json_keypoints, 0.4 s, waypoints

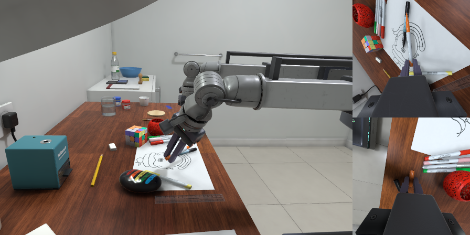R 746 -276 765, 4 10 -99, 98 17 5, 12. L 832 8 797, 29 -42 -86, -63 59 -51, 9. Camera 872 568 1089, -9 -95 -31, -100 8 4
{"right": {"points": [742.0, -288.8, 883.8, 730.6, -279.2, 763.7, 762.3, -273.6, 765.4]}, "left": {"points": [797.0, 58.9, 899.9, 822.9, 17.1, 789.4, 841.4, -0.4, 804.3]}}

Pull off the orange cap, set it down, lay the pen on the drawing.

{"right": {"points": [749.6, -286.7, 883.1, 724.3, -279.6, 763.8, 769.8, -271.6, 763.5]}, "left": {"points": [828.0, 51.7, 896.4, 842.5, 10.2, 783.8, 857.6, -10.1, 796.9]}}
